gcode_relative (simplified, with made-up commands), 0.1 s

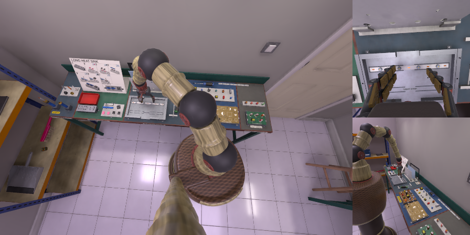R 613 264 53, 1 0 -100, -35 -94 0, 88. Base. Camera 36 183 1049, 34 -10 -93, -27 -96 1

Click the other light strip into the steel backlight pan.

G91 G1 X-6.4 Y-21.4 Z3.9
